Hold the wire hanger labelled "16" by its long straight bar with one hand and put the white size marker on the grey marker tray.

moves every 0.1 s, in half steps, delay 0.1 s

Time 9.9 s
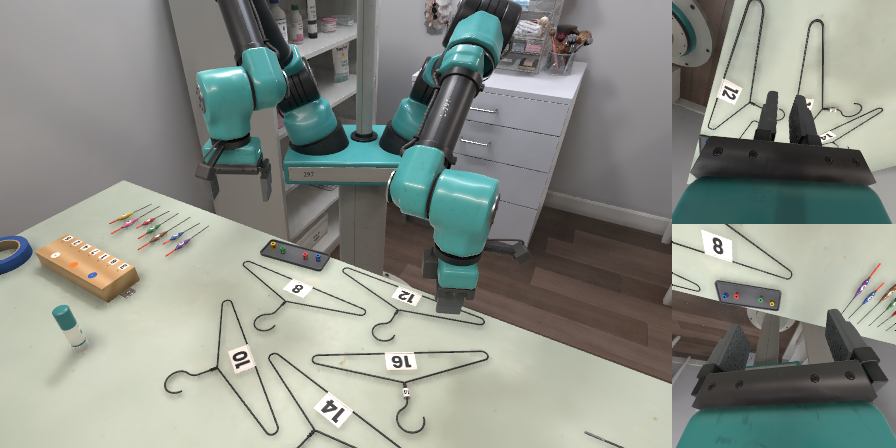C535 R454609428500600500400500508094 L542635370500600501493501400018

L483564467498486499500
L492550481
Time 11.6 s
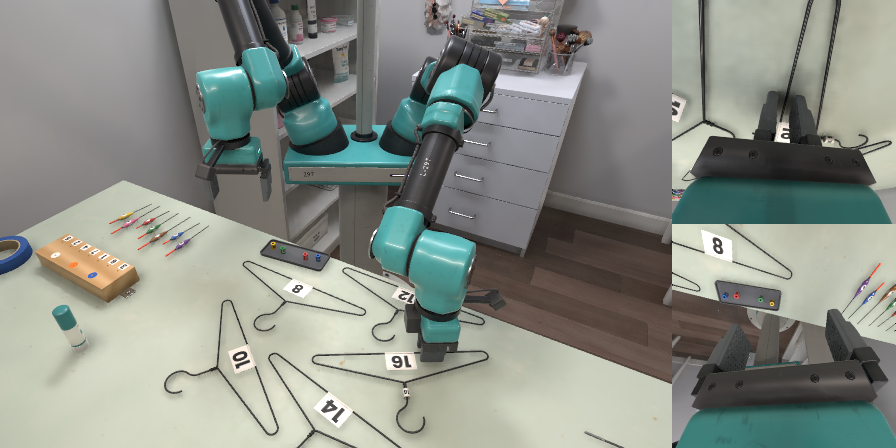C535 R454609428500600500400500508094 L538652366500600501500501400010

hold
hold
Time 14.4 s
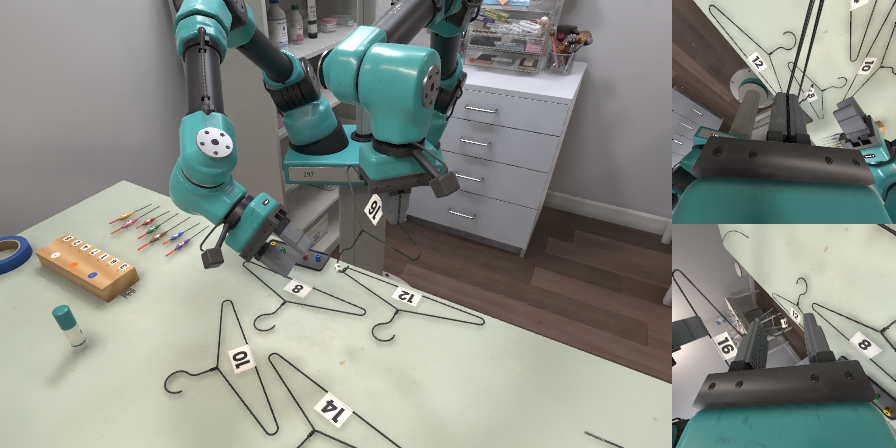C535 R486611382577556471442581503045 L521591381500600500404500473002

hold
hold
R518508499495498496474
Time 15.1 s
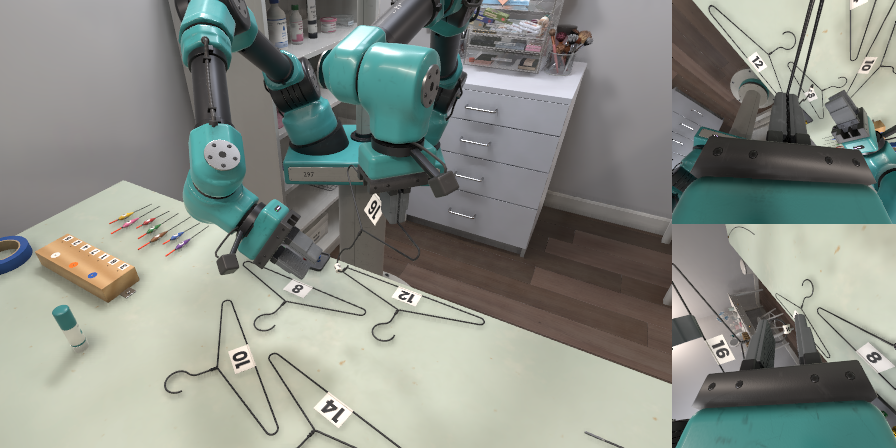C535 R495616382582548469447585493019 L521591381500600500404500473002

R534518505497498498500
R520512503
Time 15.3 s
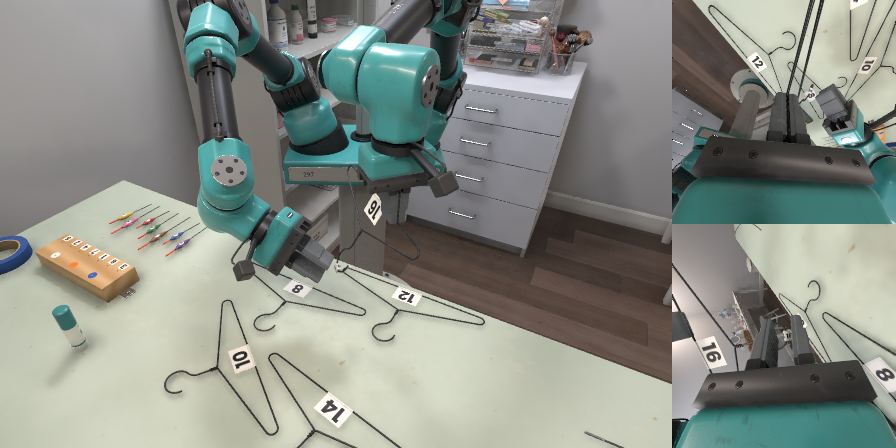C535 R498618382582547469448585491019 L521591381500600500404500473002

R510508503
R506502502
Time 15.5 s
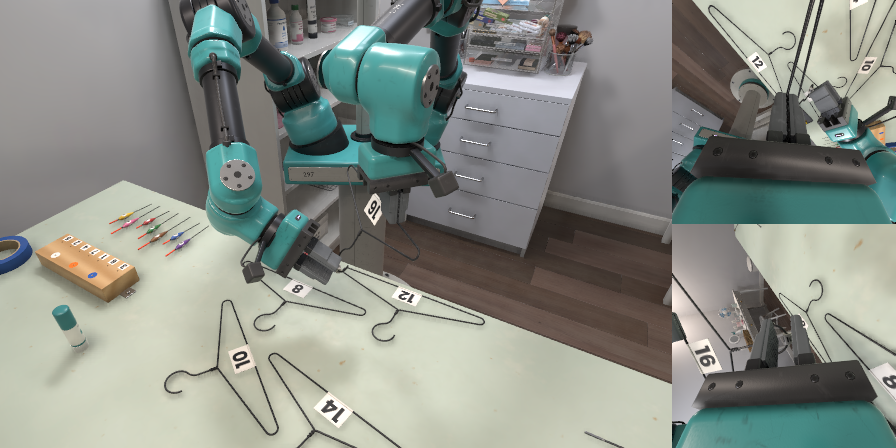C535 R500619383583547469448585491019 L521591381500600500404500473002

hold
R500500500
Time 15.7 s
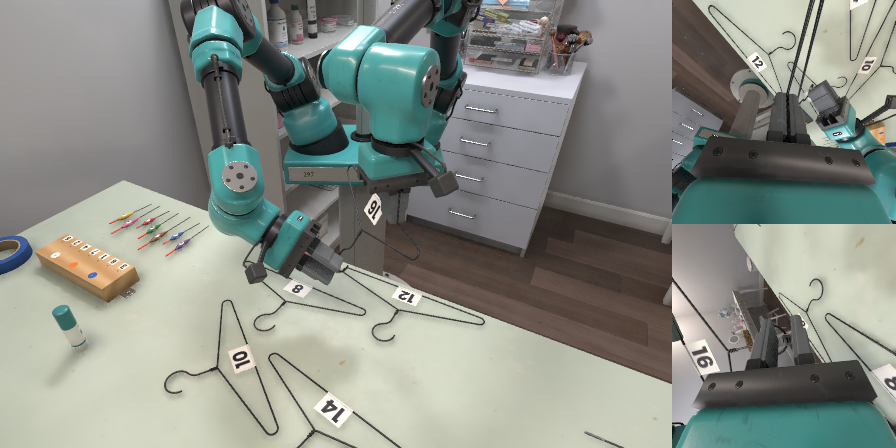C535 R501619383583547469448585491019 L521591381500600500404500473002

hold
hold
hold
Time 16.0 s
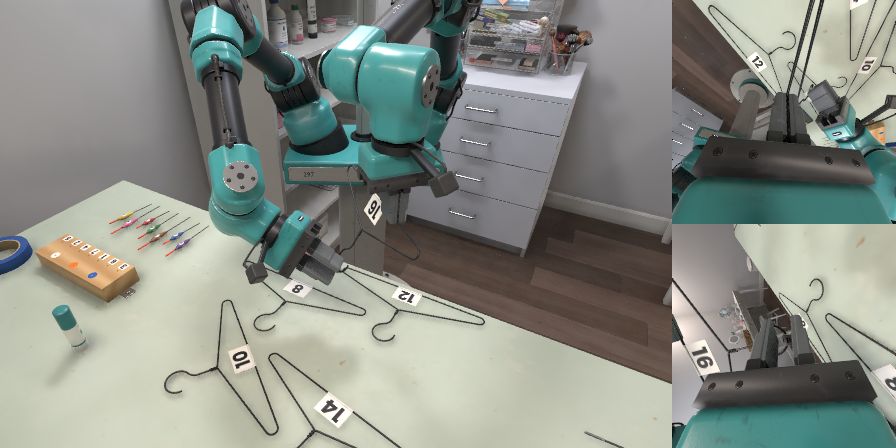C535 R500619383583547469448585491019 L521591381500600500404500473002

R500502500498500499500
R500502500498500499489
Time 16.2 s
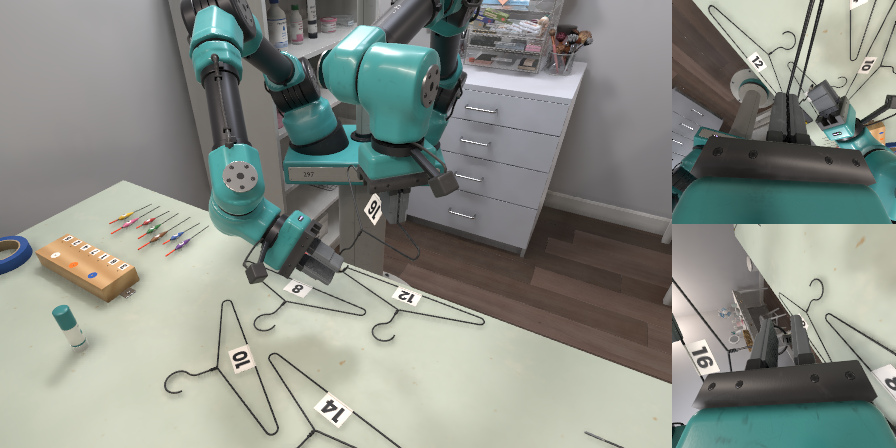C535 R500620383583546469449585491019 L521591381500600500404500473002

hold
hold
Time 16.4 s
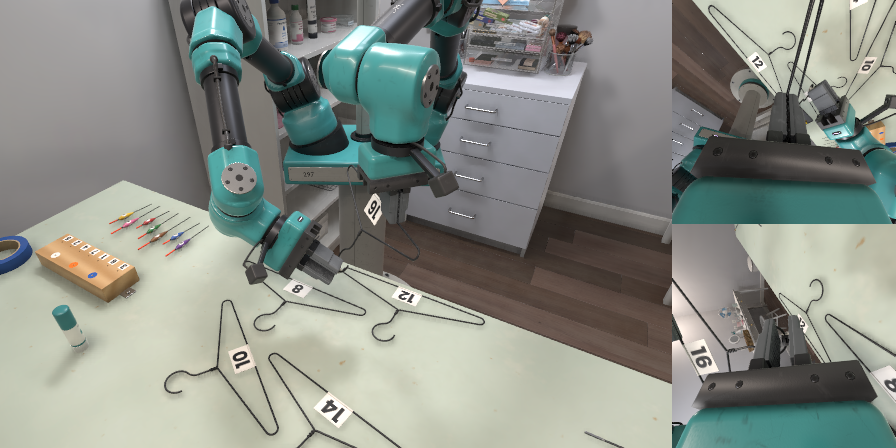C535 R500620383583546469449585491010 L521591381500600500404500473002

hold
hold
R501500498496496499497
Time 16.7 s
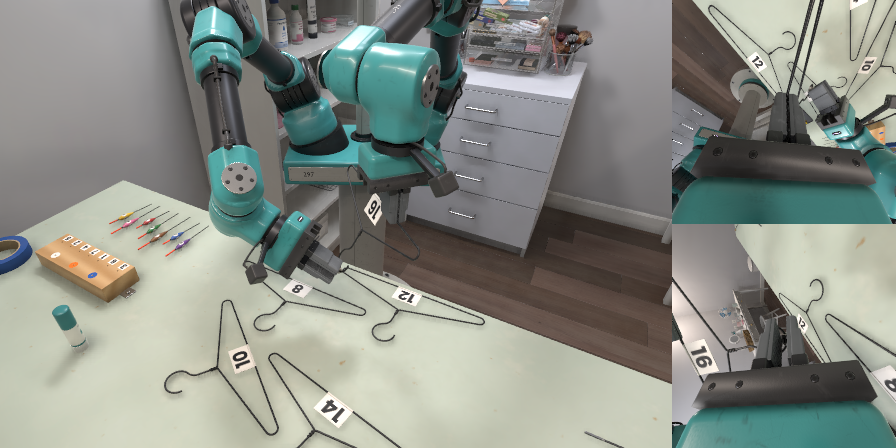C535 R500620383583546469449585491010 L521591381500600500404500473002

R502498497487492498500
R504498495479488494500
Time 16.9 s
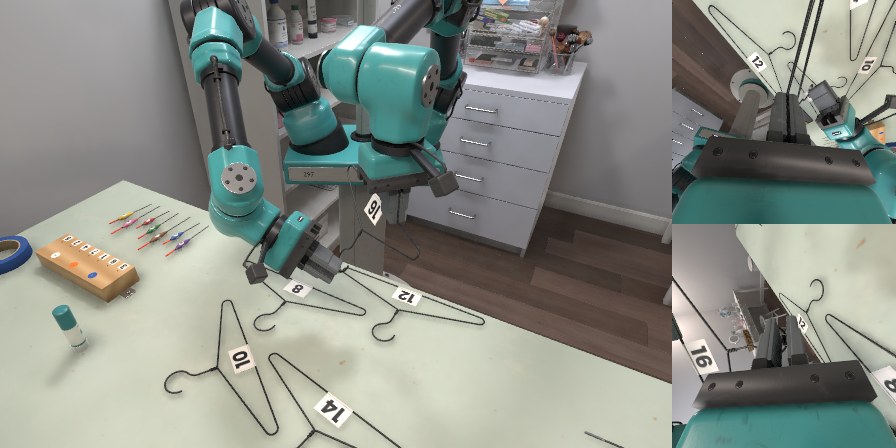C535 R501619382584545469449585488010 L521591381500600500404500473002

R504496495473484492500
R504496495470480493500
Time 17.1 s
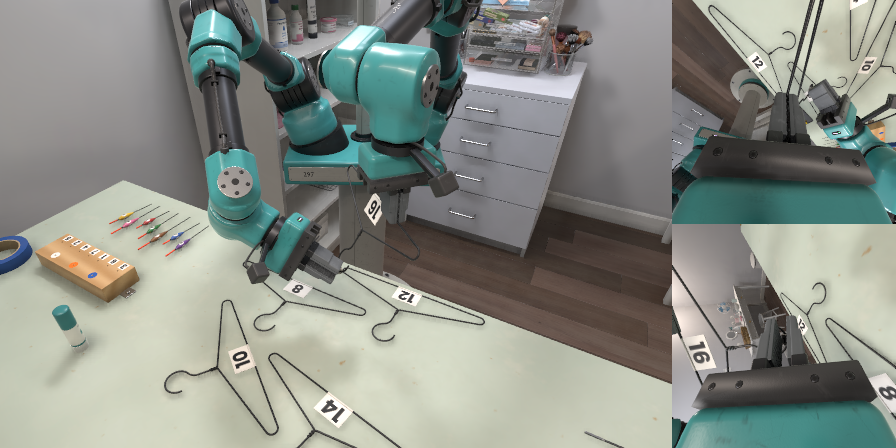C535 R501619382586540469452585478010 L521591381500600500404500473002

R502494497470480493500
R504494498469482491500
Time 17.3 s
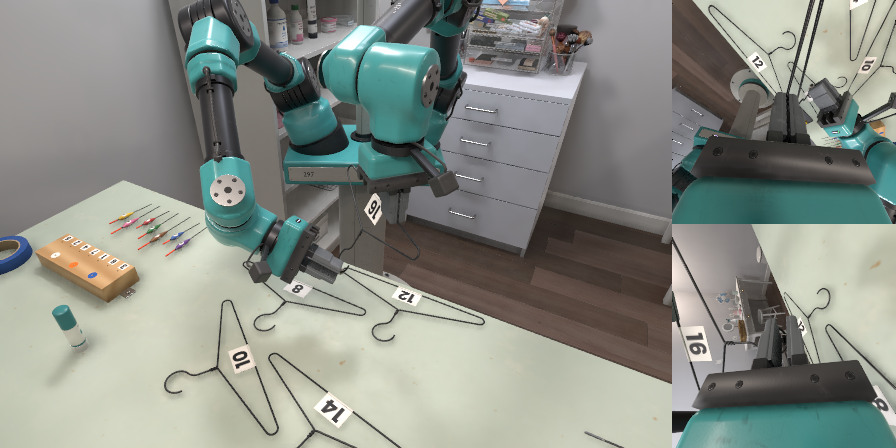C535 R501618381590533473458582461010 L521591381500600500404500473002

R505494496469482491500
R505494496470480493500
